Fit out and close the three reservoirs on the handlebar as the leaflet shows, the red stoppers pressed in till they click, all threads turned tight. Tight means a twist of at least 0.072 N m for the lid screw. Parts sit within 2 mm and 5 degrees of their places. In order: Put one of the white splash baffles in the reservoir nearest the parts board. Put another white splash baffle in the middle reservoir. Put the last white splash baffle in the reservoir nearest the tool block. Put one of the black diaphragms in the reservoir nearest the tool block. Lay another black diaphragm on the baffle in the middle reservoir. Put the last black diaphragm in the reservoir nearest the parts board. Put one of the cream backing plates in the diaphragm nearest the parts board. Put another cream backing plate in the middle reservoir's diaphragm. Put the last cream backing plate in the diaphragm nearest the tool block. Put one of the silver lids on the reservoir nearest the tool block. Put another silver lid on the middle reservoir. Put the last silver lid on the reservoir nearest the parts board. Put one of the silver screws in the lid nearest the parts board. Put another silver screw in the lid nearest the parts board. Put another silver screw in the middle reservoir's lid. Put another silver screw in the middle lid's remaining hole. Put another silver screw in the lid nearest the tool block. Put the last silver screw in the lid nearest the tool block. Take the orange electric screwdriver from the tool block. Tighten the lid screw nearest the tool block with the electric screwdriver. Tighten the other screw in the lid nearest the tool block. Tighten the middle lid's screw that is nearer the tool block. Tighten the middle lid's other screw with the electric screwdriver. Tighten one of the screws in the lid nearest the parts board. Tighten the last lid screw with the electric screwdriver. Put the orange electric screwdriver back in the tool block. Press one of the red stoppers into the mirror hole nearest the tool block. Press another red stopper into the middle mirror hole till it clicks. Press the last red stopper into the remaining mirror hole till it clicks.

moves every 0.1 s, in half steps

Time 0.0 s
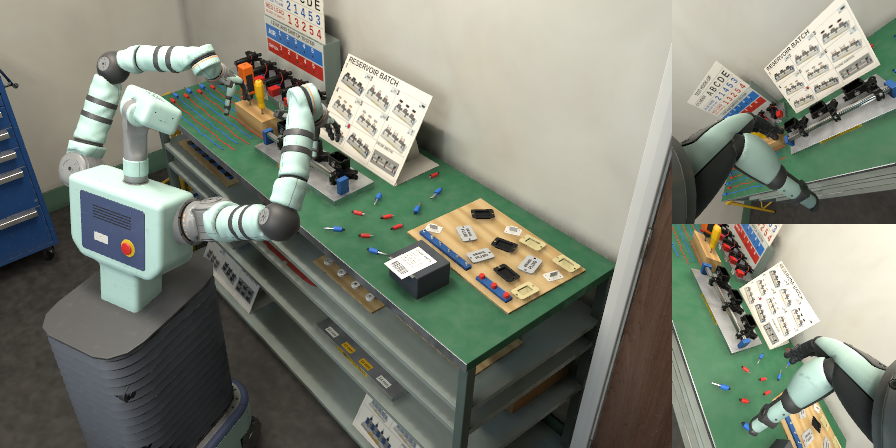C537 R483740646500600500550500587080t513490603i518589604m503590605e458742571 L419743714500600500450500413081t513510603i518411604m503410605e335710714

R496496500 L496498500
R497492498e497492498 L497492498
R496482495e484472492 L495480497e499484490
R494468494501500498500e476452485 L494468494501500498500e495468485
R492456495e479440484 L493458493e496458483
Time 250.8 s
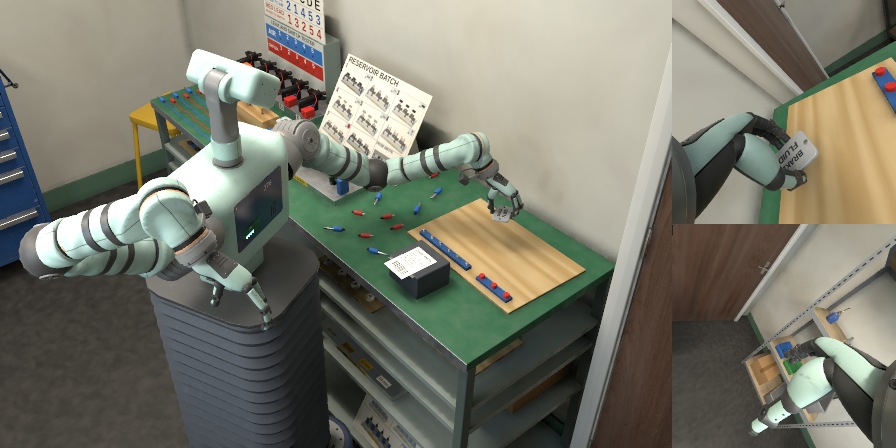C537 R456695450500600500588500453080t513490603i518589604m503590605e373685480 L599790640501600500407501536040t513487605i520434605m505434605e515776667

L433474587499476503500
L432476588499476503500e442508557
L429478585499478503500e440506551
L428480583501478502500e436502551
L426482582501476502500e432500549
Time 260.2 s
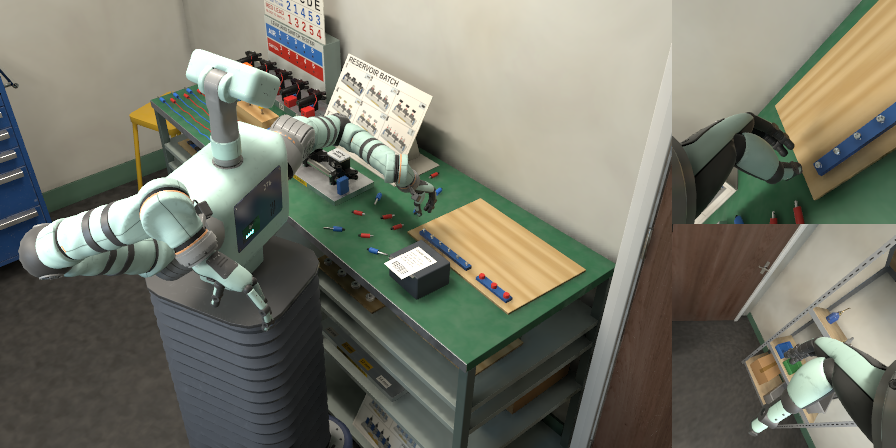C537 R456695450500600500588500453080t513490603i518589604m503590605e373685480 L550801653500600501423500437018t513476605i520446605m506446605e490759701

L502542482e500532486
L500522493
hold
hold
hold
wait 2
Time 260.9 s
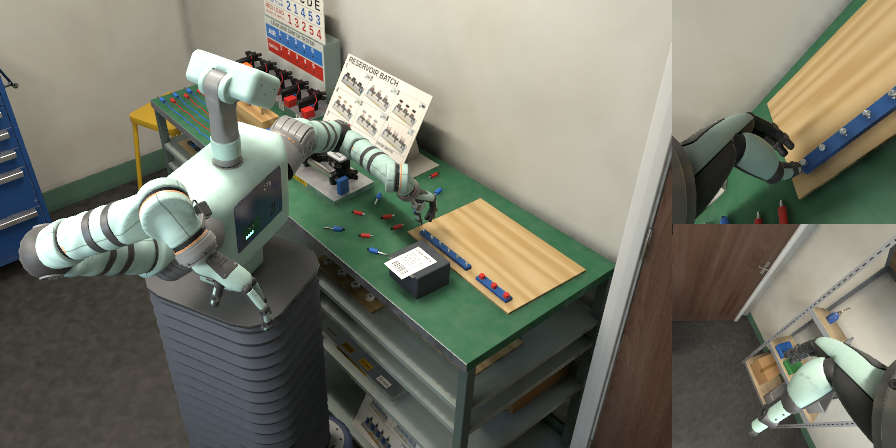C537 R456695450500600500588500453080t513490603i518589604m503590605e373685480 L550805652500600499422499437018t513476605i520446605m506446605e490763699

hold
L498496501
hold
hold
L498498501
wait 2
L499514503
L498532504502500499500
L498532504
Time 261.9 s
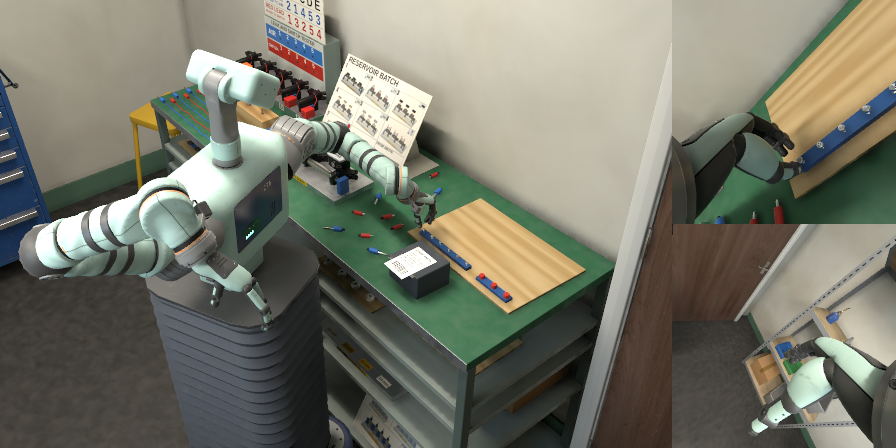C537 R456695450500600500588500453080t513490603i518589604m503590605e373685480 L550809652500600500423500437018t513476605i520446605m506446605e489765699

L498524501
L500516500
L500508500
hold
hold
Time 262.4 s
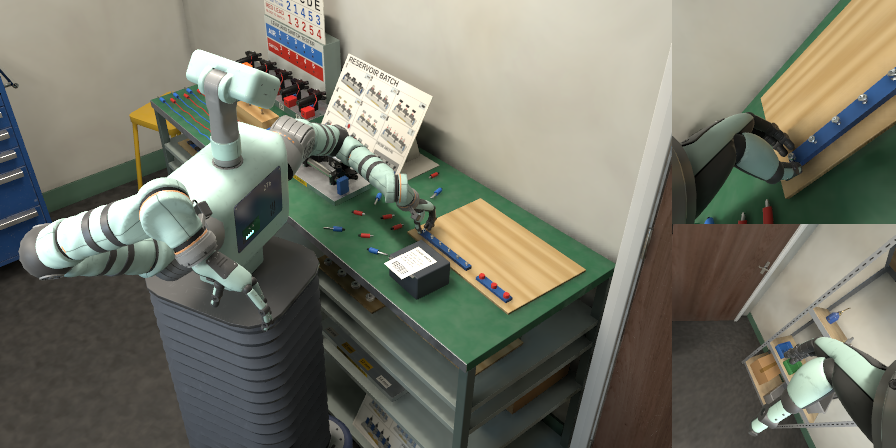C537 R456695450500600500588500453080t513490603i518589604m503590605e373685480 L550813652500600500422500437018t513476605i520446605m506446605e488766698

Lt500496500i500503500m500503500
Lt500494500i500505500m500505500
Lt500494500i500505500m500505500
Lt500494500i500505500m500505500
Lt500494500i500505500m500505500
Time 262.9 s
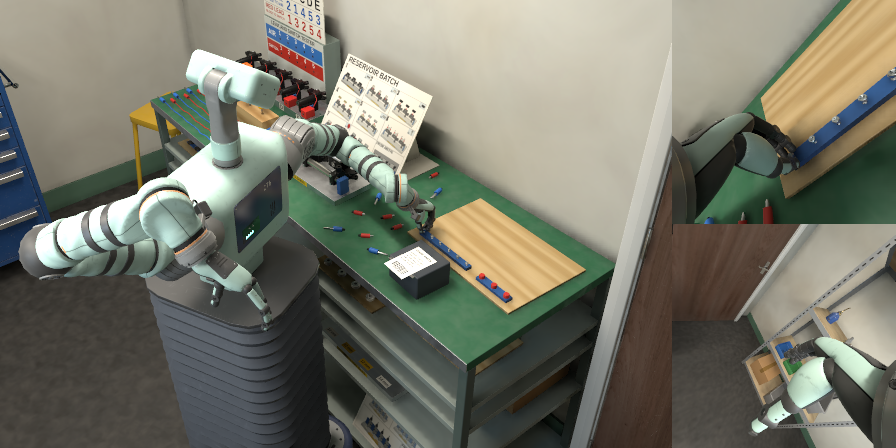C537 R456695450500600500588500453080t513490603i518589604m503590605e373685480 L550813652500600500422500437005t513469605i520451606m506452606e488766698

Lt500494500i500505500m500505500
Lt500498499i500501499m500501499
hold
hold
L498494501t500498499
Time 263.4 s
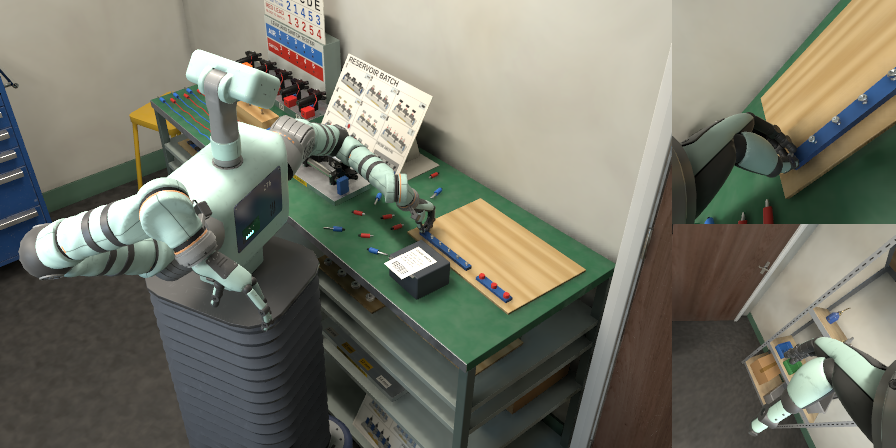C537 R456695450500600500588500453080t513490603i518589604m503590605e373685480 L550813652500600500422500437003t513468605i520452605m506453605e488766698

L498492501
L498490501
L500488500
hold
hold
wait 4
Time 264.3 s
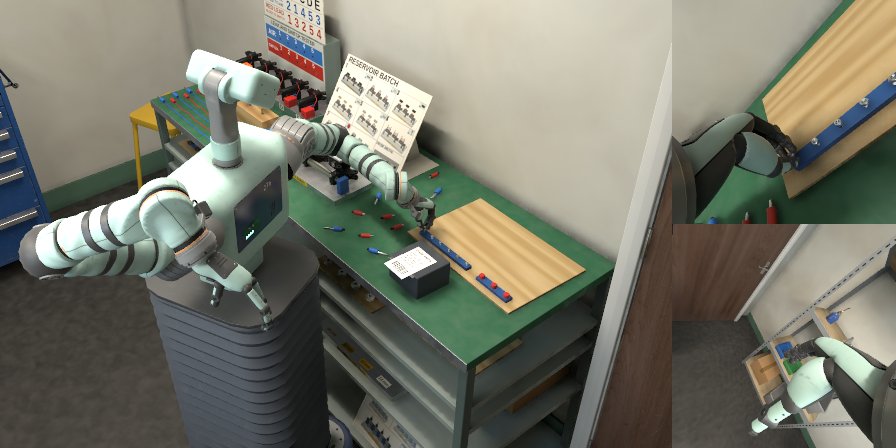C537 R456695450500600500588500453080t513490603i518589604m503590605e373685480 L550811652500600500422500437003t513468605i520452605m506453605e488766699

L498476501
L498452504
L496428515
L495412528
L491408543
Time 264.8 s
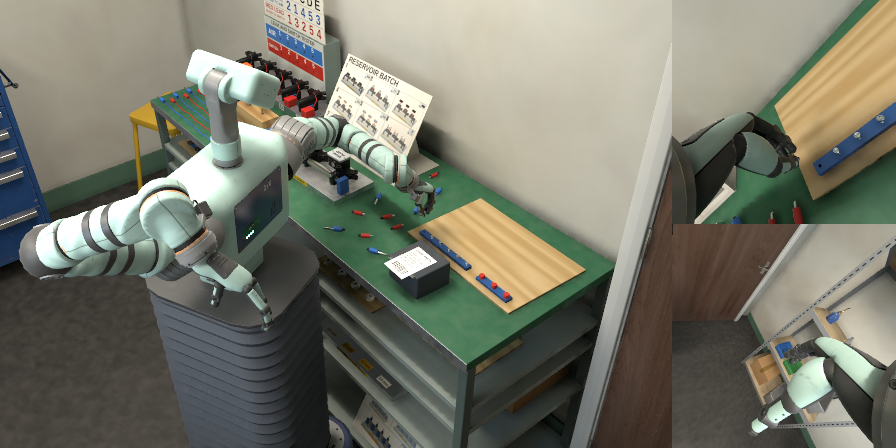C537 R456695450500600500588500453080t513490603i518589604m503590605e373685480 L549797655501600500422500437003t513468605i520452605m506453605e489758702

L487410555
L482418566503500501500e452462528
L478424574e440486519
L474432579
L470438584
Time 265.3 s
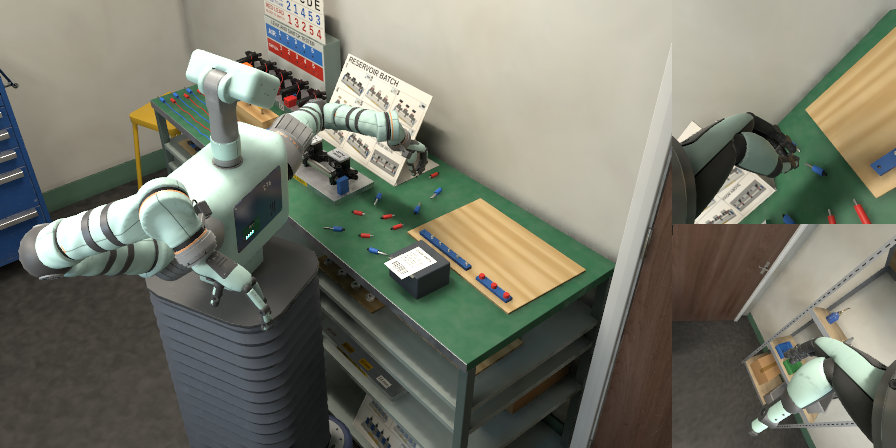C537 R456695450500600500588500453080t513490603i518589604m503590605e373685480 L544776673501600500422500437003t513468605i520452605m506453605e474751709

L462448586
L456456588e431522494
L448468587e428534486
L438480583504500502500e425540479
L429494577e421548469
